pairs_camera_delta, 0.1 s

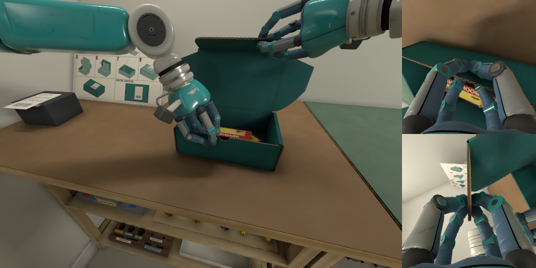R 127 -179 301, -57 -20 80, -66 69 -29, 4, tips 0 -9 123, 9 0 123, 0 9 124, -9 0 123. L 18 11 337, 45 81 39, -80 55 -23, 5, tips 0 8 123, 8 0 124, 0 -10 124, -10 0 123. Base. Head 13 34. Camera 258, 0 -83 -56

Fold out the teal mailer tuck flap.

R: position x=+1 y=+0 z=+1 rotation rx=+0.0 ry=+0.0 rz=+0.1 grip=+5 thumb thumb_x=+0 thumb_y=-3 thumb_z=-1 index index_x=+3 index_y=+0 index_z=-1 middle middle_x=+0 middle_y=+3 middle_z=-1 ring ring_x=-3 ring_y=+0 ring_z=-1 | L: position x=+0 y=+0 z=+0 rotation rx=-0.1 ry=+0.0 rz=+0.0 grip=+5 thumb thumb_x=+0 thumb_y=+3 thumb_z=-1 index index_x=+3 index_y=+0 index_z=-1 middle middle_x=+0 middle_y=-3 middle_z=-1 ring ring_x=-3 ring_y=+0 ring_z=-1 | base forward=+0 left=+0 turn_left=+0.0
